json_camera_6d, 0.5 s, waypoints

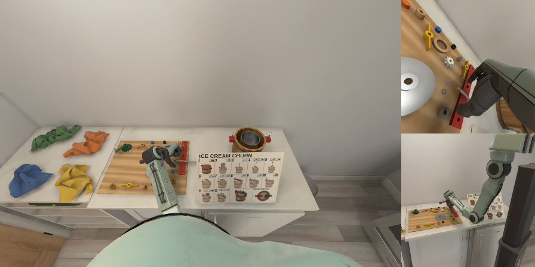R -153 154 932, 31 64 71, 8 -76 65, 46, tips 20 11 149, 20 100 150, 8 52 89, -13 49 80. Base. Head -25 49. Camera 872, 0 -66 -75
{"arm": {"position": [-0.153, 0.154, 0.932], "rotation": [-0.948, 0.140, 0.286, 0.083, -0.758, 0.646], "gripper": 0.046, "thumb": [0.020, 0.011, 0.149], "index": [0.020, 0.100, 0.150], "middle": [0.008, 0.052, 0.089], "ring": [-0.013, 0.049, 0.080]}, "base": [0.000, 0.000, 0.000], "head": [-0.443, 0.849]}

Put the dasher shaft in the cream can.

{"arm": {"position": [-0.154, 0.153, 0.934], "rotation": [-0.911, 0.224, 0.347, 0.063, -0.755, 0.652], "gripper": 0.019, "thumb": [0.020, 0.030, 0.149], "index": [0.020, 0.082, 0.150], "middle": [0.008, 0.052, 0.090], "ring": [-0.013, 0.049, 0.079]}, "base": [0.000, 0.000, 0.000], "head": [-0.442, 0.849]}
